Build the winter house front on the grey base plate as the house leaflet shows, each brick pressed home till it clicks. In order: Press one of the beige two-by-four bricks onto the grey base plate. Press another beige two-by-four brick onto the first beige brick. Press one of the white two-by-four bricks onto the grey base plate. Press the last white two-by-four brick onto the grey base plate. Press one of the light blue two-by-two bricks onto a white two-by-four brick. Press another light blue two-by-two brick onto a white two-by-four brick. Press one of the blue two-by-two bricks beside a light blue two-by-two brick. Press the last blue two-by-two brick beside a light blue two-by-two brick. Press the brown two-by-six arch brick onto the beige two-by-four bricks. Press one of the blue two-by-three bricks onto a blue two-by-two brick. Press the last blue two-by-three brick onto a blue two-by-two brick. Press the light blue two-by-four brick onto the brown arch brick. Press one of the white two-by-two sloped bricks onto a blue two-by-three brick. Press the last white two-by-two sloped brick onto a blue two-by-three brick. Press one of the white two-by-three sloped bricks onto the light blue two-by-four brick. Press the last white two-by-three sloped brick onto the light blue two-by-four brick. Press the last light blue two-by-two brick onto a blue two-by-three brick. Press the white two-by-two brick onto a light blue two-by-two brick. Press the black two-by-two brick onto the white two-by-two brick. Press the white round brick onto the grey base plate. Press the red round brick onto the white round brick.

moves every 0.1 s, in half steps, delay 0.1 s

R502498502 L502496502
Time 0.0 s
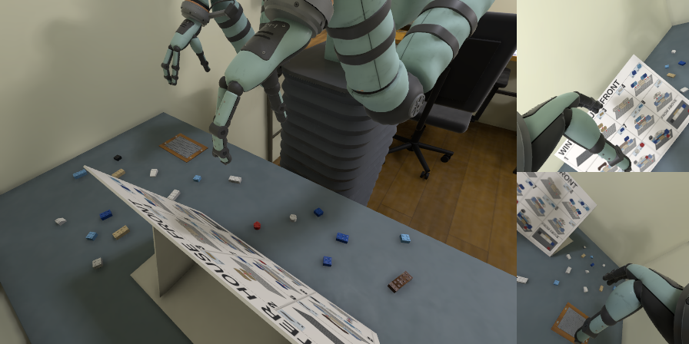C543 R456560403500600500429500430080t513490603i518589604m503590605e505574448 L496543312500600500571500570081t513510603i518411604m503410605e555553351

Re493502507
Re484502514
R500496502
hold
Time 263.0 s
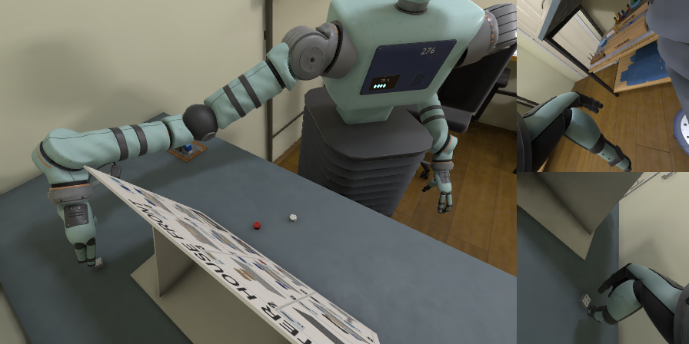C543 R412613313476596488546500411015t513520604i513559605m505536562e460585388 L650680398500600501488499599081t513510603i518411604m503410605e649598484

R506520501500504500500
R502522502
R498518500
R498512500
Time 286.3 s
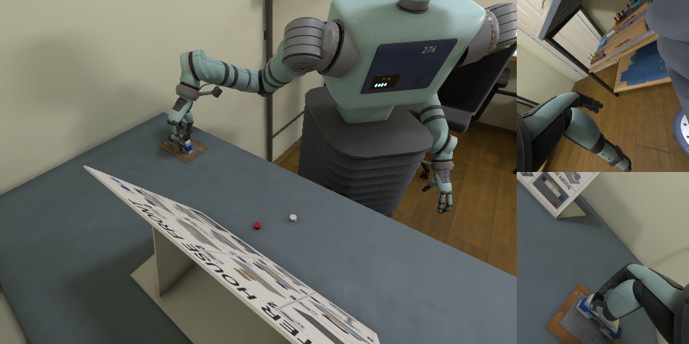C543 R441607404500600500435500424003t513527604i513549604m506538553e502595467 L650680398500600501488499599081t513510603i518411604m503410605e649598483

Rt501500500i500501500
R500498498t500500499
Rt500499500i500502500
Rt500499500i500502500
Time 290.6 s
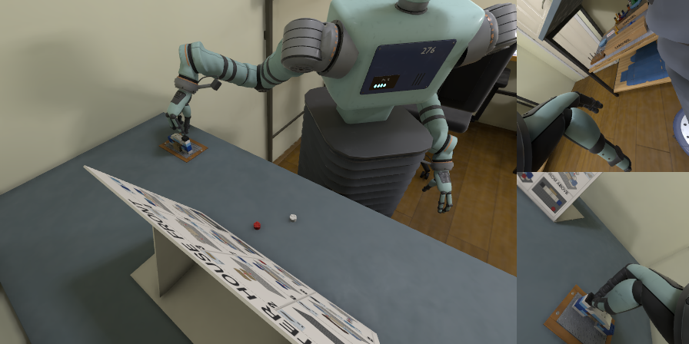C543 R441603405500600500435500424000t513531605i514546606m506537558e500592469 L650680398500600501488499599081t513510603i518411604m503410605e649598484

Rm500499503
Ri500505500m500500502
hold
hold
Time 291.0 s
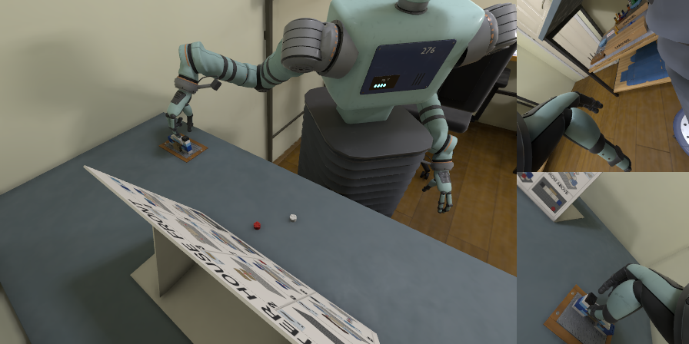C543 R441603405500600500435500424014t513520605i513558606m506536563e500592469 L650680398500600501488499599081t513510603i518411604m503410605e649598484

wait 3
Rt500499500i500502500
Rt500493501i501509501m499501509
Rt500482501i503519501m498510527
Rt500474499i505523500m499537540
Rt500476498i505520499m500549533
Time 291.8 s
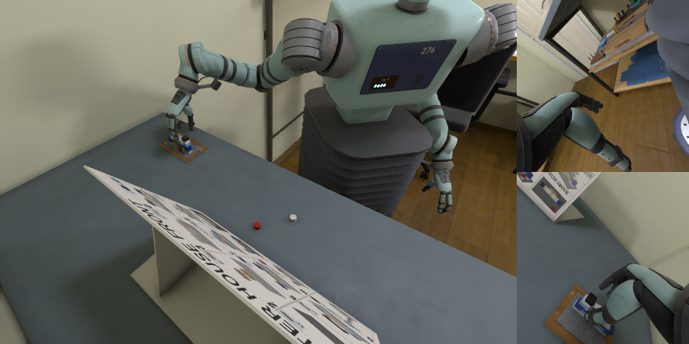C543 R441603405500600500435500424033t512509606i514572607m504540581e500592469 L650680398500600501488499599081t513510603i518411604m503410605e649598484

Ri505513498m501539516
Rm502523502
Rm501510499
hold
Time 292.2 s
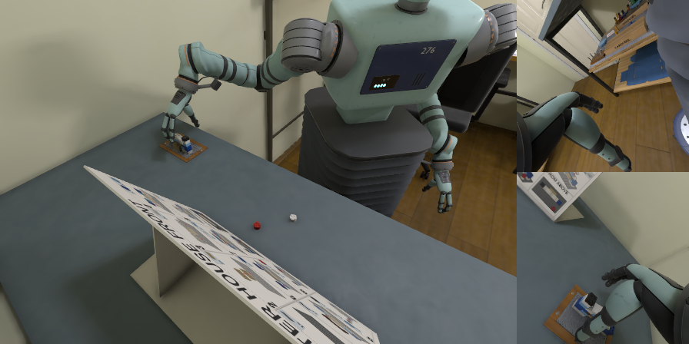C543 R441603405500600500435500424080t512490603i520588605m505585606e500592469 L650680398500600501488499599081t513510603i518411604m503410605e649598484

Ri500501500m500503500
hold
R504494497t500508501i500493501m500496500
R509486491500498500500t500513501i500488501m500489500
R518480483500490500500t500515501i500487501m500488500
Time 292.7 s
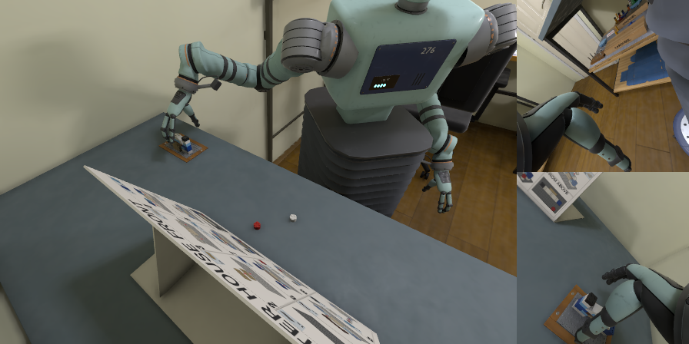C543 R441603405500600500435500424080t512491604i520588605m505589605e500592469 L650680398500600501488499599081t513510603i518411604m503410605e649598484

R530486472500478500500t500512500i500489500m500488500
R541494460500468500500t500511500i500489500m500488500
R552502451500456500500t500513500i500489500m500488500e488510487
R557506444500446500500t500513500i500489500m500488500e483516482
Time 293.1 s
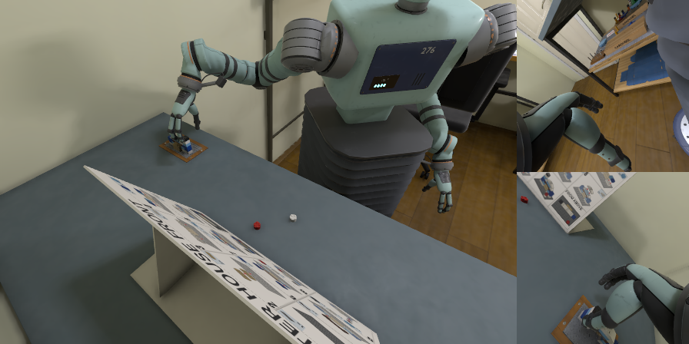C543 R447600399500600500448500415053t513507605i520572606m505574605e498590470 L650680398500600501488499599081t513510603i518411604m503410605e649598484

R561506441500440500500t500502500i500493500m500491500e473510477
R561506441500438500500t500503499i500498499m500498499e467506478
R559508444500436500500t500501500i500497500m500498500e460504473
R557508444500436498500t500503500i500497500m500496500e455506468
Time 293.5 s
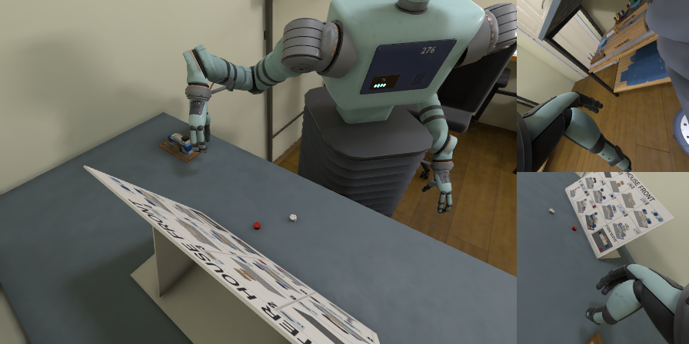C543 R460602387499600501489500401033t513516605i520562605m505562605e493592465 L650680398500600501488499599081t513510603i518411604m503410605e649598484

R557506446500436498500t501500500i500499500m500499500e450502462
R555504446500436498500t501506499i500497499m500497499e446500457
R554506448500434500500t500499500i500499500m501500500e443500449
R554506448500436500500t500504500i500498500m500498500e444500441
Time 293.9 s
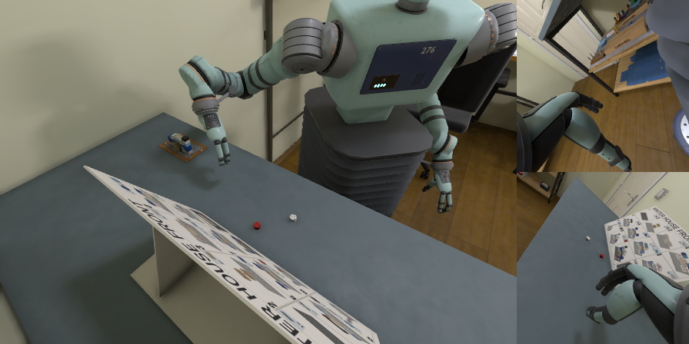C543 R473604375499600501537501407028t513519604i520560605m505560605e482593457 L650680398500600501488499599081t513510603i518411604m503410605e649598484

R554504448500436498500t500504500i500497500m500497500e444500433
R554504448500436498500t500499500i500500501m499500500
R554506448500438500500t500499500i500501500m500500501
R556506448500438500500
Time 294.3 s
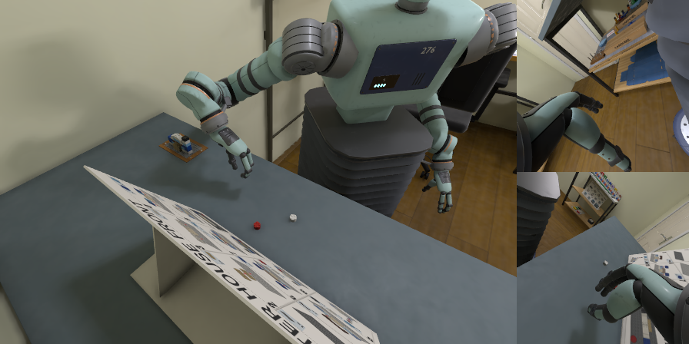C543 R485606364500600501577501436022t513522604i520557605m505558605e470592442 L650680398500600501488499599081t513510603i518411604m503410605e649598484

R558504448500438498500e460498400
R559504446498438498500e469498391
R559506446498440500500e477494388
R558504448500444500500e487492389
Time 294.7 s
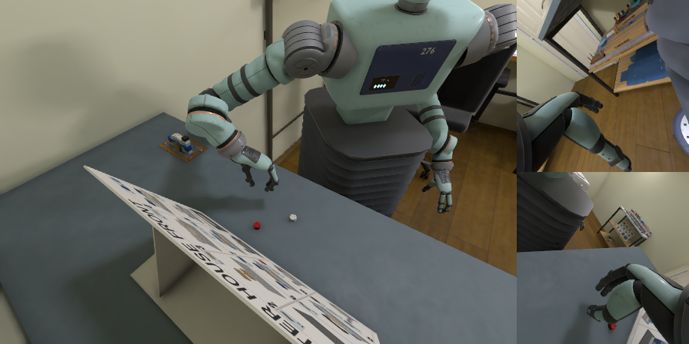C543 R498608353500600501598501479025t513520604i520559605m505559606e461590420 L650680398500600501488499599081t513510603i518411604m503410605e649598484

R554504450500450498500
R548504455498458498500m500500499
R542506464498466500500
R533506473500476500500
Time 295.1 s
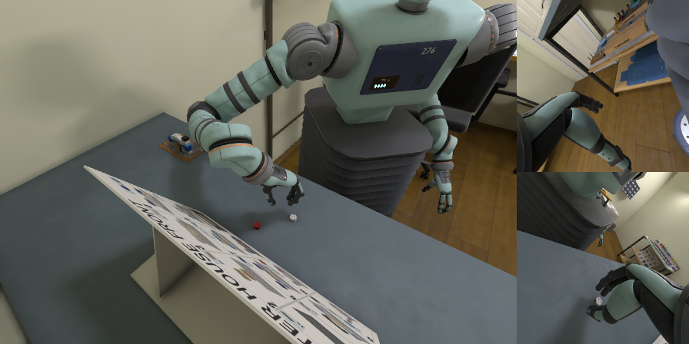C543 R509610342499600501598501518025t513520604i520559605m505559606e460588397 L650680398500600501488499599081t513510603i518411604m503410605e649598484

R522508481500486498500
R515508490498492498500
hold
R502498502
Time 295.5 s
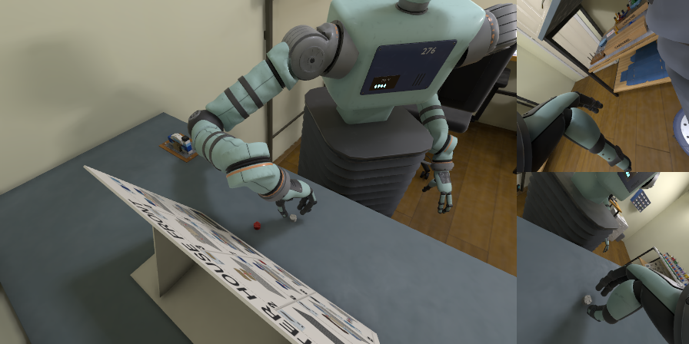C543 R515613337500600501595500532025t513520604i520559605m505559605e462589388 L650680398500600501488499599081t513510603i518411604m503410605e649598484

hold
hold
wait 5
R501494504
hold
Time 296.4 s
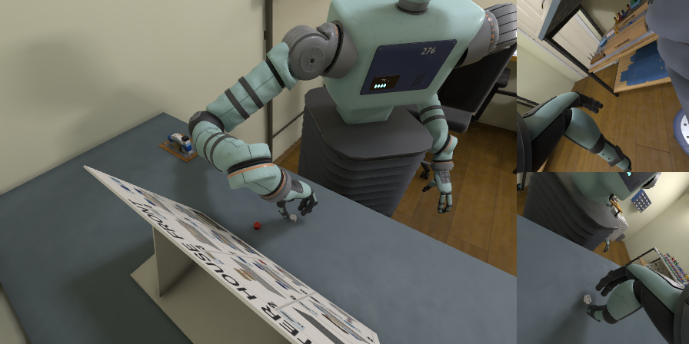C543 R515613337500600500595500532025t513520604i520559605m505559605e463590388 L650680398500600501488499599081t513510603i518411604m503410605e649598484

hold
R503508508500526500500e508524529
R502520512500548500500e515542554
R499520510500534500500
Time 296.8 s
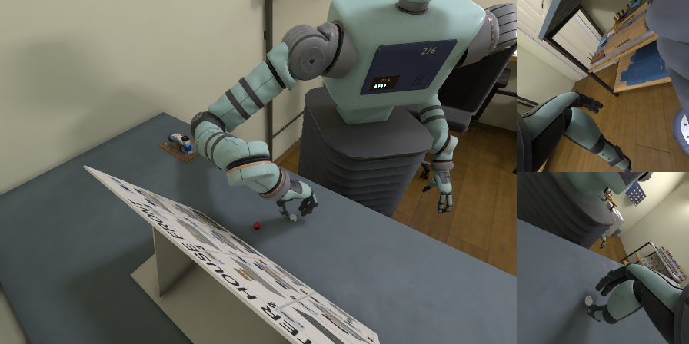C543 R515614338500600500598500519025t513520604i520559605m505559605e463591390 L650680398500600501488499599081t513510603i518411604m503410605e649598484

R501518506500512500500
R502514502
R502508500t500502500i500498500m500498500
Rt500504500i500496500m500496500
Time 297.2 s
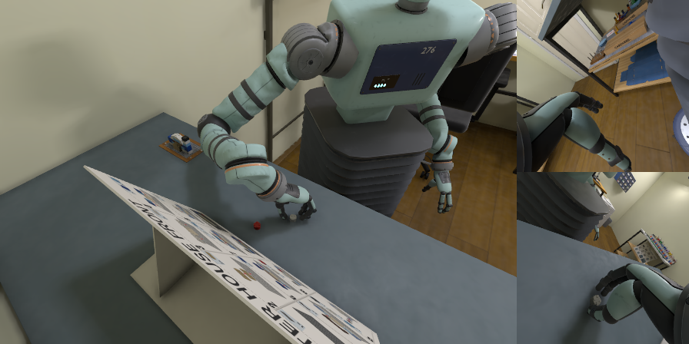C543 R515619339500600501600500509025t513520604i520559605m505559605e465597396 L650680398500600501488499599081t513510603i518411604m503410605e649598484

R500498502i500496500
Rt500504500i500496500m500496500
Rt500503500i500495500m500496500
Rt499503500m500496500
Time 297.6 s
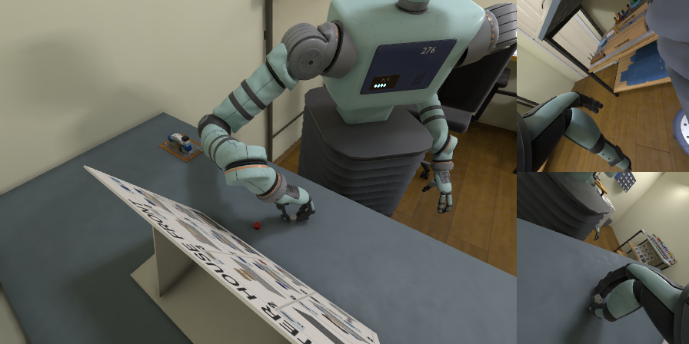C543 R515619339500600501600500509017t513525604i520554605m505554605e466597397 L650680398500600501488499599081t513510603i518411604m503410605e649598484

Rt499503500i500495500m500496500
Rt500504500i500495500m500496500
Rt500499500i500495500m500501500
Rt500501500i500499500m500499500
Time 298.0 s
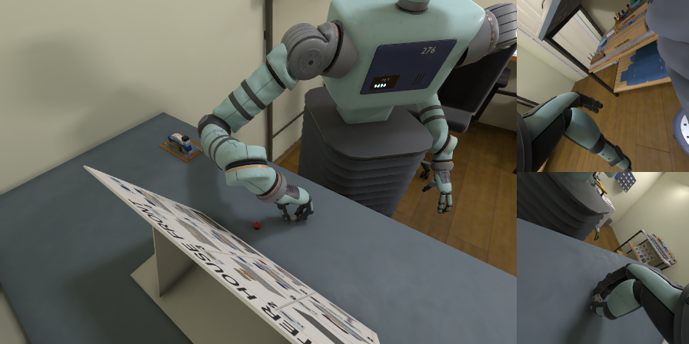C543 R515619338500600500600500509011t513527605i520549606m505551605e466597397 L650680398500600501488499599081t513510603i518411604m503410605e649598484

Rt501507498i499498499m500497499
Rt501512496i499497498m500495498
Rt501509497m500496498
Rt501509497
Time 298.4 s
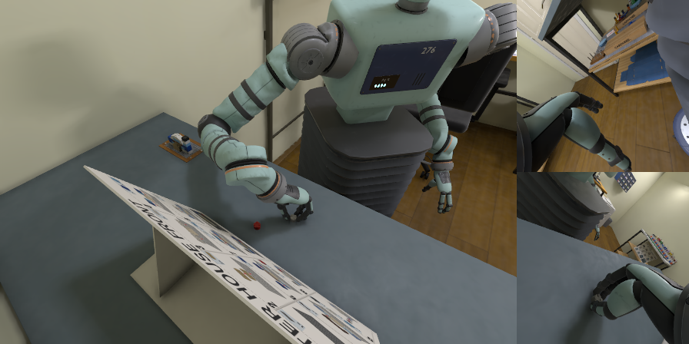C543 R515619338500600500600500509009t513528604i520549605m506551605e466597397 L650680398500600501488499599081t513510603i518411604m503410605e649598484

Ri499496499m499495498
hold
Ri499495498
R502494502t500509497
